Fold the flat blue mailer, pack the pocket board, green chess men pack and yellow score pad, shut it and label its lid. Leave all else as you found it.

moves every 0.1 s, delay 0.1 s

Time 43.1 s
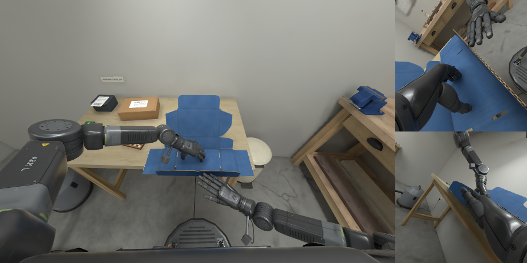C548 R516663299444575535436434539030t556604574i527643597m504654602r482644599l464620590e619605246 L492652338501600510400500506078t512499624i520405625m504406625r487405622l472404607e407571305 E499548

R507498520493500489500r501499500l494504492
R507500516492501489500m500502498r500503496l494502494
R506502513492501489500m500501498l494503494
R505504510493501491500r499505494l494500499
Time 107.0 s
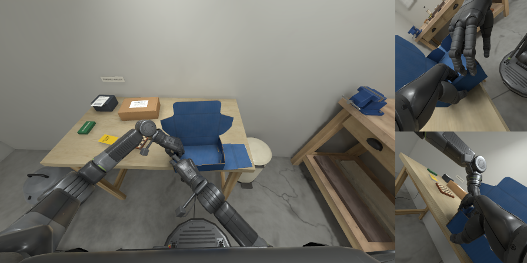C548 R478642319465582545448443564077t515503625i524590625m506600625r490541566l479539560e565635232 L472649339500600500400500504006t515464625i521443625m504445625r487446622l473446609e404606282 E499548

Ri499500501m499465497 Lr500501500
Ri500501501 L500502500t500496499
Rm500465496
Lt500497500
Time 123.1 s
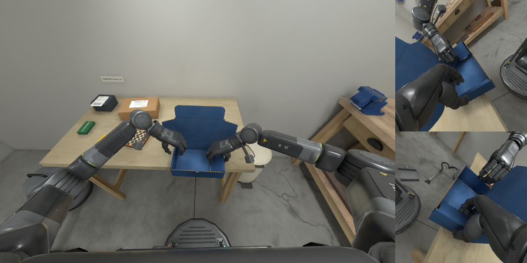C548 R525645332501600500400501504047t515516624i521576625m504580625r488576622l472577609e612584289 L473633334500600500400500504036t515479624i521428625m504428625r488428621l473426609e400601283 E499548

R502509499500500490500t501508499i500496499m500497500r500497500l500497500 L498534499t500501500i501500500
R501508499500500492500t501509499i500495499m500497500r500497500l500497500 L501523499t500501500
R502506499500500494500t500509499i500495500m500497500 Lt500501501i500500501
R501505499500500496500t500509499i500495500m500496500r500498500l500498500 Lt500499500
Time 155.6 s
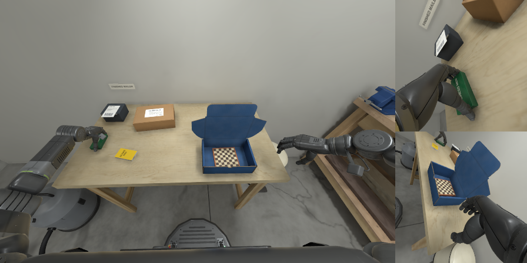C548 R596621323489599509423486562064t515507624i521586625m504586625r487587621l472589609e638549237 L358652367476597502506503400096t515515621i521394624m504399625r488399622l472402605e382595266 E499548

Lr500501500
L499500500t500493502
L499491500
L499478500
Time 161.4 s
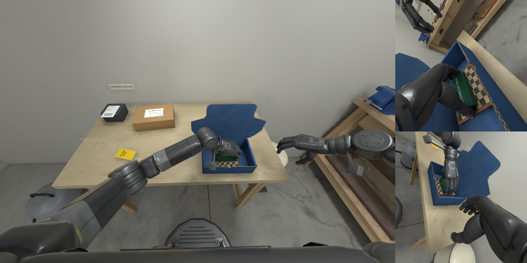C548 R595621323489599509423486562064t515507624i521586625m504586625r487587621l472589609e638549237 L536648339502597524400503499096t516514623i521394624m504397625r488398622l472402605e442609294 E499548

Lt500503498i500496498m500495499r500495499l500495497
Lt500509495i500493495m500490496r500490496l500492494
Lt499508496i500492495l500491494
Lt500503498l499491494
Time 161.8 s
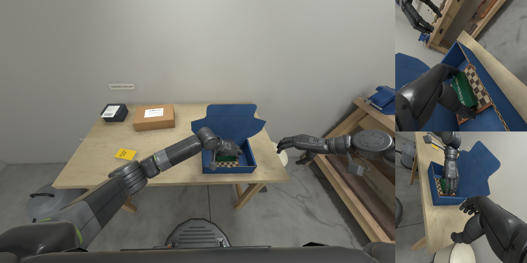C548 R595621323489599509423486562064t515507624i521586625m504586625r487587621l472589609e638549237 L536648339502597524400502499096t516517621i521391623m504391624r487392620l473398603e442609294 E499548

Li500499499r500498499
Lt500498501i500501501
Lt500499500
hold
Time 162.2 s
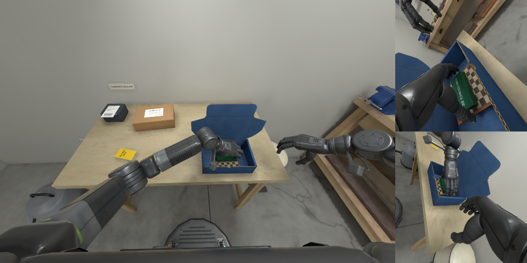C548 R595621323489599509423486562064t515507624i521586625m504586625r487587621l472589609e638549237 L536648339502597524400502499096t516520619i521386619m504386621r487386618l472390598e442609294 E499548

L499497499
L499484499
L499469498
L499453496
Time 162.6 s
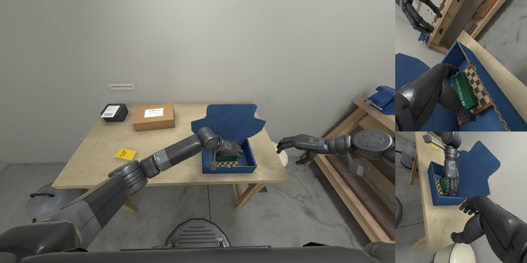C548 R595621323489599509423486562064t515507624i521586625m504586625r487587621l472589609e638549237 L536647339502597524400502498096t516519619i521387620m504386621r487386618l472390598e442608294 E499548

L499448493
L499462494
hold
L499498499
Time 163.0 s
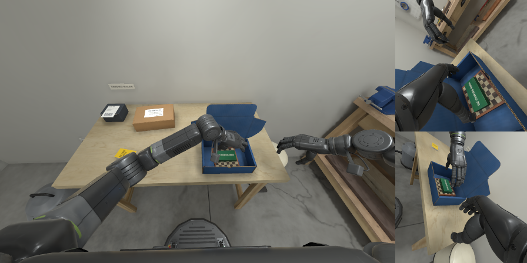C548 R595621323489599509423486562064t515507624i521586625m504586625r487587621l472589609e638549237 L536629337502597525400503498096t516519619i521387620m504386621r487386618l472390598e442603299 E499548

hold
hold
hold
hold
L498499499
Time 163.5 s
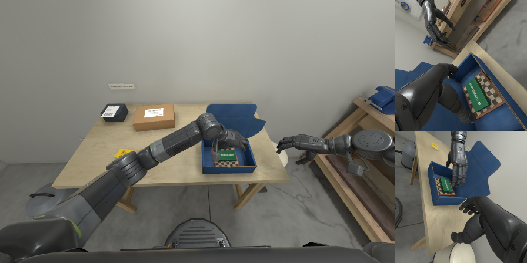C548 R595621323489599509423486562064t515507624i521586625m504586625r487587621l472589609e638549237 L536629337502597524400502498096t516519619i521387620m504386621r487386618l472390598e442603299 E499548

hold
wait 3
Lt500499501i501502501m500501501r500502500
Lt500497502i502504502m501502501r500522503l500507504
Lt500495503i502506503m501505502r501554492l502535508
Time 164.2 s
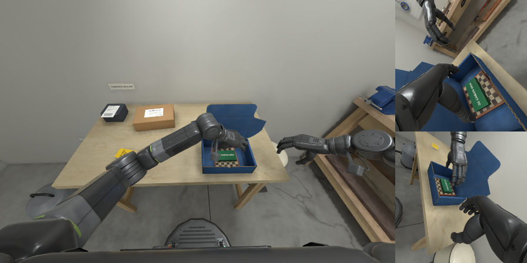C548 R595621323489599509423486562064t515507624i521586625m504586625r487587621l472589609e638549237 L536629337502597524400502498096t515519619i521388621m504387622r487388618l472390599e442603299 E499548

Lt500494503i502506503m502506503r502567461l506564489
Lr502545451l507559459
Lr502517464l504530455
Lr501502487l501506475
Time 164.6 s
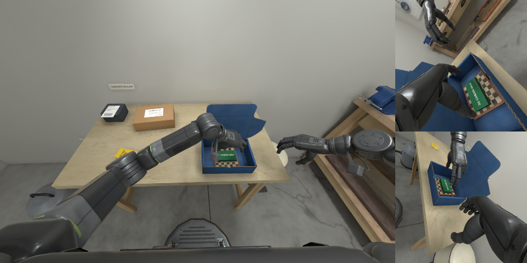C548 R595621323489599509423486562064t515507624i521586625m504586625r487587621l472589609e638549237 L536629337502597524400502498096t515513623i524394624m506393625r489459577l479461576e442603299 E499548

hold
Lr500500495l501499496
Lr500499496l500499497
hold
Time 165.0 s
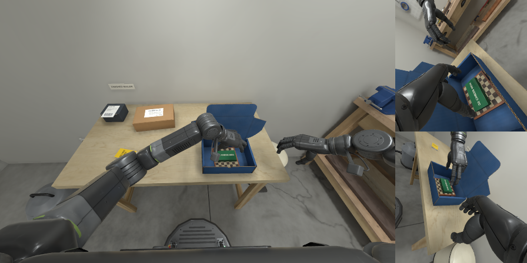C548 R595621323489599509423486562064t515507624i521586625m504586625r487587621l472589609e638549237 L536629337502597524400502498096t516512623i524395624m506393625r490460568l479461561e442603299 E499548

L489499500500497499500t499490501i500509501m500506500r500500499
L464499502498490499500m500511500
L440499504497483498500t500491501i500508501m500513500
L429498505497480497500t500494500i500506500m500506500
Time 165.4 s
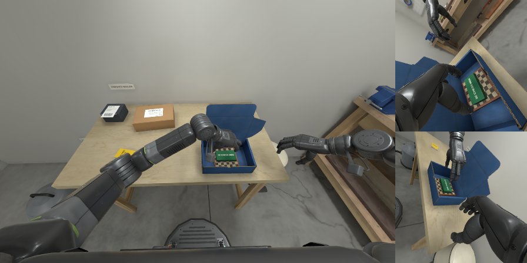C548 R595621323489599509423486562064t515507624i521586625m504586625r487587621l472589609e637549236 L527629337501597523401503490086t515503624i524403625m506402625r490460566l478461560e437604298 E499548

L428499505497480497500i500502500m500501500
L430499505496480498500t500491501i500504501m500503501r500500499l500500499
L430499505496480498500t500500501i500501500m500502500r500500499l501500500
L430498506497480498500t500501500m500502500r499500500
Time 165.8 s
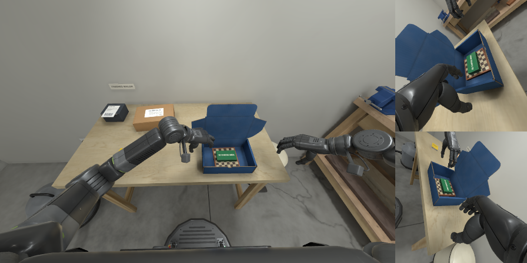C548 R596621323489599509423486562064t515507624i521586625m504586625r487587621l472589609e638549237 L500628339499598519407506463073t515496625i524408626m506407625r490460566l478461559e416607289 E499548

L430498506497480498500r500500501
L429499506496480498500
L428499505496479498500t500501500
L429499505496480498500
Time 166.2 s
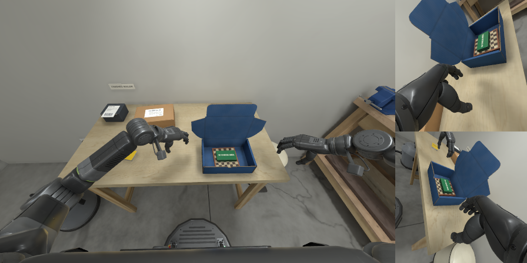C548 R596621323489599509423486562064t515507624i521586625m504586625r487587621l472589609e638549237 L472628341498599514421507439075t515498624i524408625m506408625r490460567l479461560e397605276 E499548

L429499505497480498500
L429499506497480498500
L428499506497479498500
L428499506496479498500
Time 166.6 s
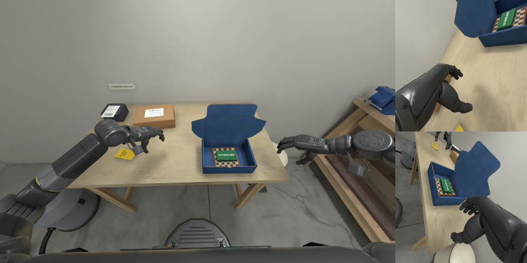C548 R596621323489599509423486562064t515507624i521586625m504586625r487587621l472589609e638549237 L445627343498600509441506419076t515499624i524408625m506408625r490460567l479461560e383598263 E499548

L428500505496480498500
L429499505497480498500
L434502505497481498500
L443508505497484499500
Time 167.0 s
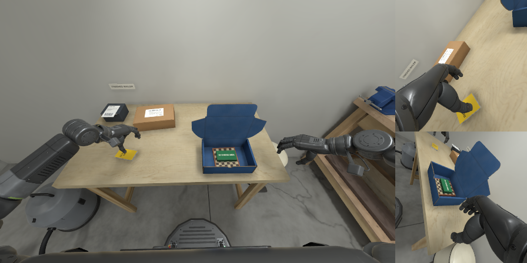C548 R596621323489599509423486562064t515507624i521586625m504586625r487587621l472589609e638549237 L417627344499600504466504406076t515499624i524408625m506408625r490460567l479461560e373589252 E499548

L457519504498488499500
L475533502499493500500
L490537500
L499525500500499500500
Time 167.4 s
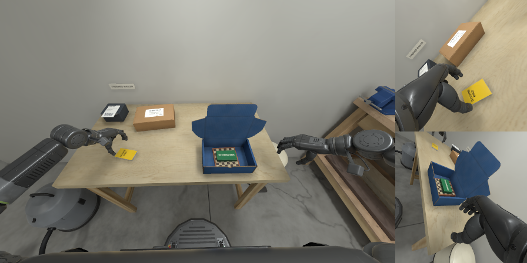C548 R596621324489599509423486562064t515507624i521586625m504586625r487587621l472589609e639549237 L402636345500600501480501402076t515499624i524408625m506408625r490460567l479461560e371586248 E499548

hold
hold
L500499500
L500500500
L500508500
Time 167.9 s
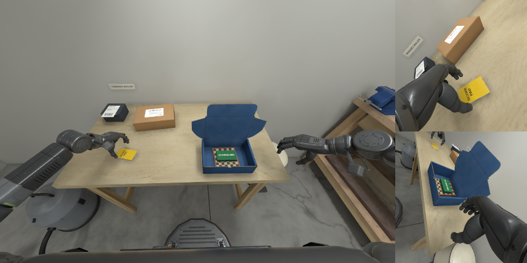C548 R596621323489599509423486562064t515507624i521586625m504586625r487587621l472589609e638549237 L402640346501600502481502402076t515499624i524408625m506408625r490460567l479461560e372589247 E499548

L502519499
L502524499499501501500
L502523499
L500519500
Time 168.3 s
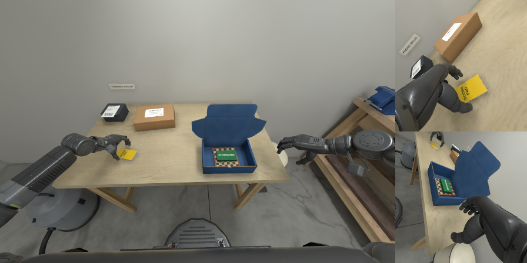C548 R596621323489599509423486562064t515507624i521586625m504586625r487587621l472589609e638549237 L403646345500600501480501402076t515499624i524408625m506408625r490460567l479461560e374591247 E499548

L500518500
L499512500
hold
hold
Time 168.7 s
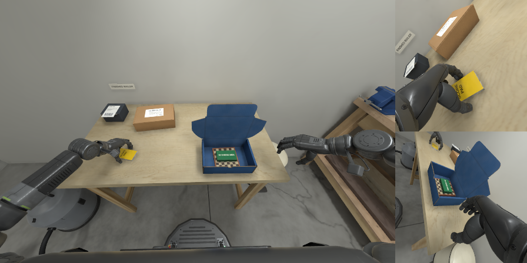C548 R596621324489599509423486562064t515507624i521586625m504586625r487587621l472589609e638549237 L403652345500600501480501402077t515500624i524408625m506408625r490460567l479461560e375594247 E499548

Lt500499500
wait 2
L500505499501500499500
hold
L500506499t501498500
L500506499500500499500
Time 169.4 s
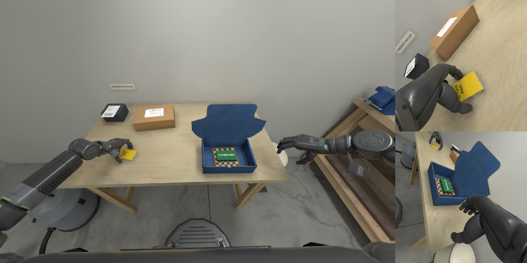C548 R596621324489599509423486562064t515507624i521586625m504586625r487587621l472589609e638549237 L403652346500600501480501402077t514500624i524408625m506408625r490460567l479461560e375594247 E499548

hold
Lt502497501
Lt502495501i500502500m500502500
Lt501492500i500506500m500505500
Lt501494500
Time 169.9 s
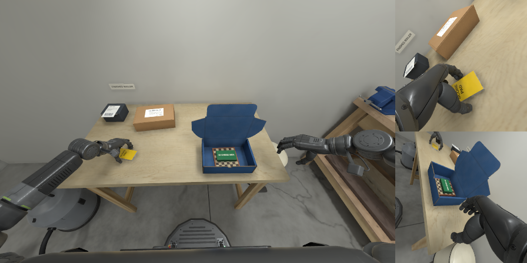C548 R596621324489599509423486562064t515507624i521586625m504586625r487587621l472589609e638549237 L403652346501600501480501402076t514500624i523408625m506408625r490460567l479461560e375594248 E499548

Lt501493500i500506500m500505500
Lt501492500i500505500m500505500
Li500505500m500505500
Li500505500m500505500
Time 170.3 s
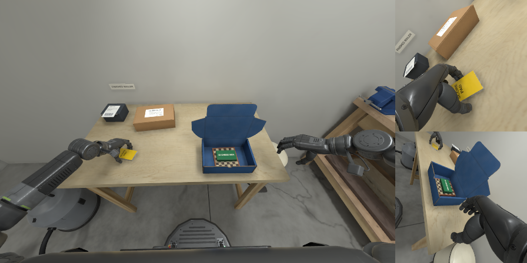C548 R596621324489599509423486562064t515507624i521586625m504586625r487587621l472589609e638549237 L403653346501600501480501402069t514499624i523416625m506413625r490460567l479461560e375594248 E499548

Lt501492501i500505500m500505501
Lt501492501i500505500m500505501
Li500505500m500505500
Lt501493500i500505500m500505500
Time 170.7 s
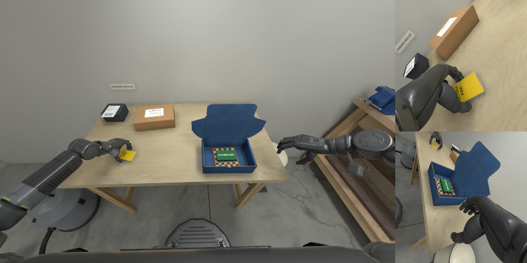C548 R596621324489599509423486562064t515507624i521586625m504586625r487587621l472589609e638549237 L403652346501600501480501402062t514496624i524422625m506417625r490460567l479461560e375594248 E499548

Li500505500m500505500
Lt501498500i500499500m500505500
Li500499500
Lm500505500
Lm500505500
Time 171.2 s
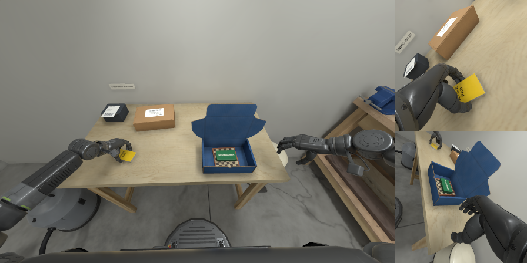C548 R596621324489599509423486562064t515507624i521586625m504586625r487587621l472589609e638549237 L403652346501600501480502402057t514496624i524424625m506424625r490460567l479461560e375594248 E499548

Lt501491501i500503500m500502500r500500499
Lt501483500i500506499m500504499r500500497l500500498
Lt502477499i499508499m500507498l500500497
Lr500500497
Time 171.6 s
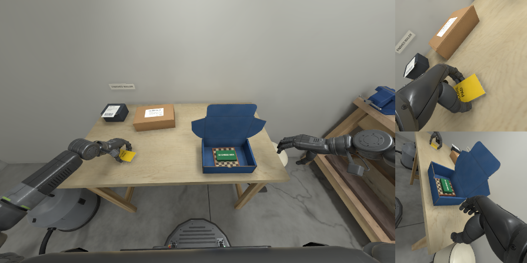C548 R596621324489599509423486562064t515507624i521586625m504586625r487587621l472589609e638549237 L403652346501600501480501402054t514495624i524426625m506426625r490460565l479461559e375594248 E499548

L500505501t502478499i499508499m500508498r500500497l501500497
L500498501r500500497
L500488501r500500497l501499498
L499471501r500500497l500500498
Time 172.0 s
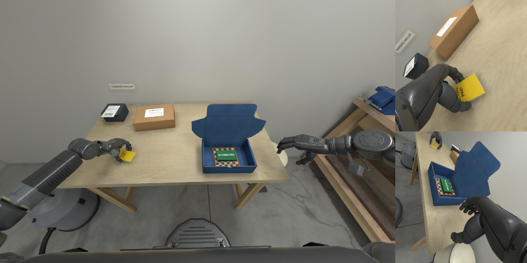C548 R596621324489599509423486562064t515507624i521586625m504586625r487587621l472589609e638549237 L403652345501600501480501402053t514494624i524426626m506426625r490460561l479461555e375594248 E499548

L499455500
L503449497501503500500i499509498m500509497r500499497l500500498
L509452494500508500500
L519463488500516500500
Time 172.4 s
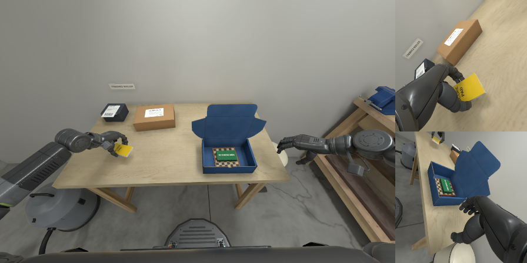C548 R596621323489599509423486562064t515507624i521586625m504586625r487587621l472589609e639549237 L404636344501600502477502403053t515494624i524426625m506425625r491459558l479460553e372588247 E499548

L528475483499524500500t501479498r499499499l500499499
L538484477499531500500
L543489474499536500500
L547491472500539500500r500499499l500499499
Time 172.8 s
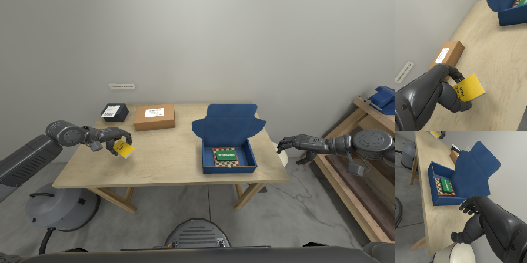C548 R596621323489599509423486562064t515507624i521586625m504586625r487587621l472589609e639549237 L416626337501600501446501416053t515493624i524426625m507425625r490458557l478459552e369582247 E499548

L546492473500539500500
L532494481500528500500
L515497491
L502500498
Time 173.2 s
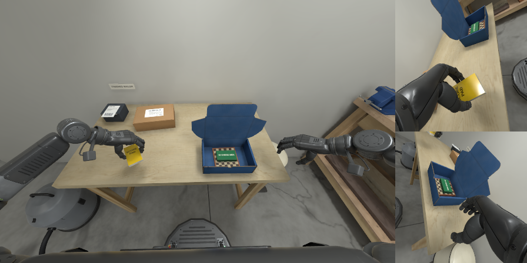C548 R596621323489599509423486562064t515507624i521586625m504586625r487587621l472589609e638549237 L431624328500600501415501447053t515493624i524426625m507425625r490458556l478459551e371584251 E499548

hold
hold
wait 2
L501500501
hold
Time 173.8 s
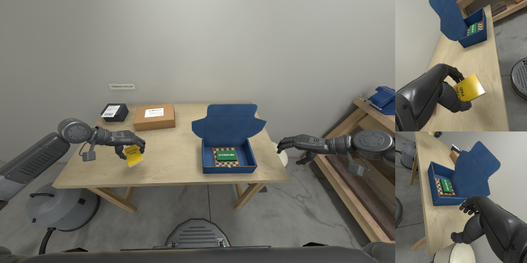C548 R596621323489599509423486562064t515507624i521586625m504586625r487587621l472589609e638549237 L431624328501600500415501447053t515493624i524426625m507425625r490458556l478459551e371585251 E499548

L500500501
hold
hold
hold
B497494500
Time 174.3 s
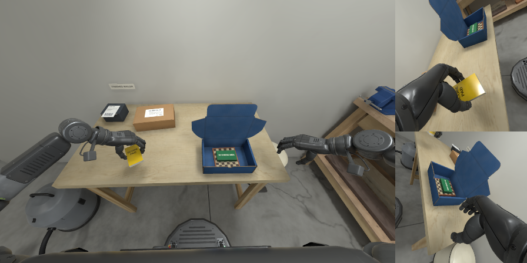C548 R596621323489599509423486562064t515507624i521586625m504586625r487587621l472589609e638549237 L431624328501600500415501447053t515493624i524426625m507425625r490458556l478459551e371585251 E499548

B492483499
B484469498
B478457497
B474449497
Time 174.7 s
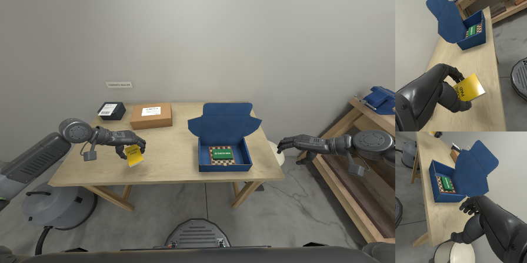C548 R597620323490599508423487562064t515507624i521586625m504586625r487587621l472589609e639549236 L433625328501600500415501447053t515493624i524426625m507425625r490458556l478459551e372585251 E499548

B473446497
B474448497
B477455497
B483466498
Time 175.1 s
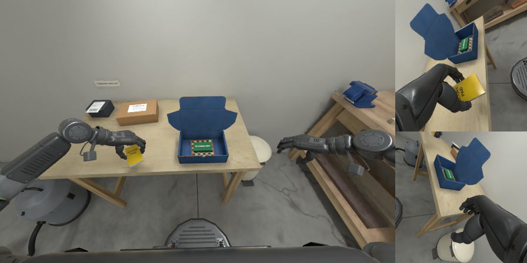C548 R595621324488599509423485562064t515507624i521586625m504586625r487587621l472589609e634549239 L431623329500600501415501447053t515493624i524426625m507425625r490458556l478459551e367585253 E499548

B489478499
Lt500480498i500509498m499509498r500499500
hold
hold
